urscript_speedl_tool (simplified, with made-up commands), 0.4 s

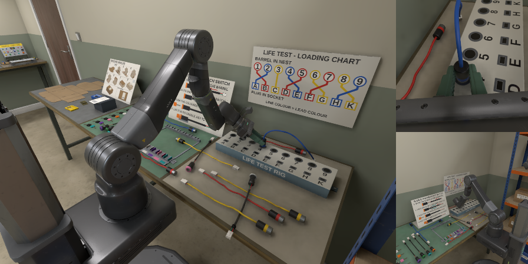R 286 532 811, 78 55 -30, -36 0 -93, 22. Base. Camera 605, -1 51 86, 100 2 0

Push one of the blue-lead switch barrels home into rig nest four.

speedl(in_tool([-0.013, -0.001, 0.009, -0.01, 0.00, 0.00]), a=5)
rq_move(254)
set_base([0.000, 0.000, 0.000])
